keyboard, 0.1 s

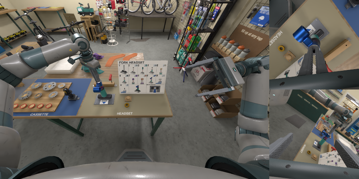R 273 294 299, -96 27 -9, -19 -40 89, 128. L -270 455 472, 1 100 0, -84 1 54, 8. Base. Head 0 50. Camera 684, 0 77 64, 100 0 0

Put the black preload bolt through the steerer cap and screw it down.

L> z12
